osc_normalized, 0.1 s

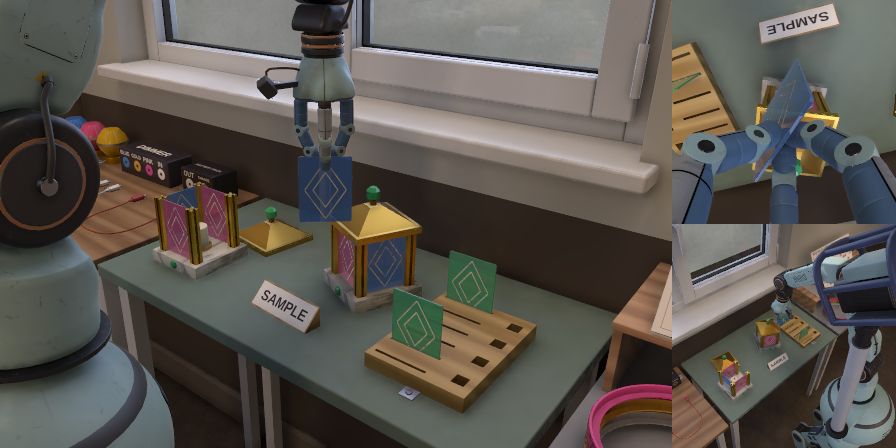R 425 20 257, 0 -1 -100, 73 68 0, 1, tips 0 -10 147, 7 4 147, -7 4 148. Base. Camera -244 -575 547, 69 60 -41, 65 -76 -1

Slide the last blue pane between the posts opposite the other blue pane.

[-0.007, 0.130, 0.010, -0.003, 0.006, 0.117, 1.00, 0.000, 0.000, 0.000, 0.000, 0.000, 0.000, 0.000, 0.000, 0.000, 0.000, 0.000, 0.000]
